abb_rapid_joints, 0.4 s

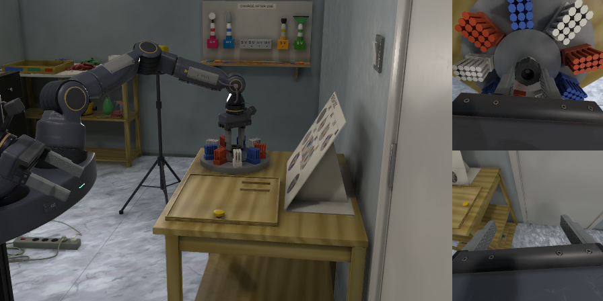R joints 30 -8 -14 140 83 38 41, 374 -305 248, 82 27 -50, 31 -95 0, 110. L joints 62 57 49 58 120 -73 -58, 482 587 63, 0 1 -100, -66 -75 -1, 41. Torso joints 536. Base. Camera 879 -1098 591, -24 92 -30, 97 25 0
T_ROB_R: MoveAbsJ [30.0,-8.3,-13.7,140.2,83.1,37.7,40.7], vmax, fine, tool0;
T_ROB_R: g_MoveTo 110.0;
T_ROB_L: MoveAbsJ [61.6,56.8,49.2,57.8,120.1,-73.4,-57.9], vmax, fine, tool0;
T_ROB_L: g_MoveTo 41.0;
Set_torso [536.0];
Set_base [0.0,0.0,0.0];

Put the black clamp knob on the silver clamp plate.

T_ROB_L: MoveAbsJ [63.1,59.3,54.6,56.5,116.3,-76.4,-106.3], vmax, fine, tool0;
T_ROB_L: g_MoveTo 31.0;
Set_base [-0.1,0.1,0.0];
